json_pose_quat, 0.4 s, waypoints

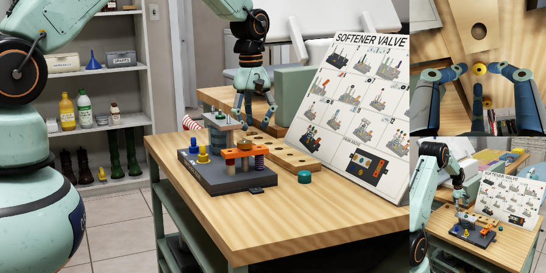R 503 264 41, 0 0 -100, -83 55 0, 41, tips 0 -28 147, 25 14 146, -25 15 147. Base. Camera 174 -890 340, 16 95 -26, 98 -19 -5
{"arm": {"position": [0.503, 0.264, 0.041], "rotation": [0.001, -0.472, 0.881, -0.001], "gripper": 0.041, "thumb": [0.000, -0.028, 0.147], "index": [0.025, 0.014, 0.146], "middle": [-0.025, 0.015, 0.147]}, "base": [0.000, 0.000, 0.000]}

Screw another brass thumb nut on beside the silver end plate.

{"arm": {"position": [0.500, 0.265, 0.018], "rotation": [0.001, -0.478, 0.878, 0.000], "thumb": [0.000, -0.029, 0.147], "index": [0.025, 0.013, 0.147]}}
